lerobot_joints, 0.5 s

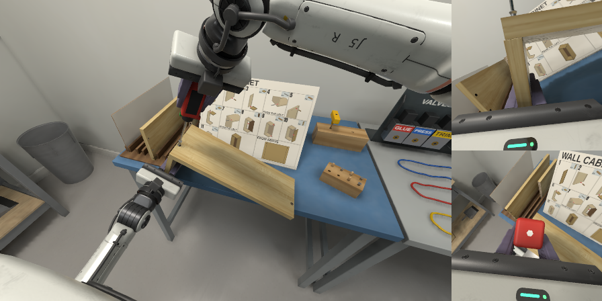R joints 105 -3 -81 79 -96 64 -118, 485 230 301, 36 55 -75, 49 -80 -35, 42. L joints -17 14 6 112 1 -5 -9, 538 327 71, 100 2 1, 2 -92 -39, 16. Torso joints 395. Base. Camera 148 27 502, 70 24 -67, 33 -94 0
{"right_j1.pos": 105.0, "right_j2.pos": -3.4, "right_j3.pos": -80.7, "right_j4.pos": 78.6, "right_j5.pos": -96.2, "right_j6.pos": 64.5, "right_j7.pos": -117.8, "right_grip.pos": 33, "left_j1.pos": -17.2, "left_j2.pos": 13.8, "left_j3.pos": 5.7, "left_j4.pos": 112.3, "left_j5.pos": 0.7, "left_j6.pos": -5.5, "left_j7.pos": -8.9, "left_grip.pos": 12, "t1.pos": 394.8, "forward.pos": 0.0, "left.pos": 0.0, "turn_left.pos": 0.0}

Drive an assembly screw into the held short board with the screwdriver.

{"right_j1.pos": 104.7, "right_j2.pos": -4.3, "right_j3.pos": -81.4, "right_j4.pos": 77.9, "right_j5.pos": -96.6, "right_j6.pos": 64.5, "right_j7.pos": -116.4, "right_grip.pos": 25, "left_j1.pos": -17.0, "left_j2.pos": 12.3, "left_j3.pos": 5.9, "left_j4.pos": 112.5, "left_j5.pos": 0.2, "left_j6.pos": -6.2, "left_j7.pos": -9.2, "left_grip.pos": 0, "t1.pos": 394.5, "forward.pos": 0.0, "left.pos": 0.0, "turn_left.pos": 0.0}
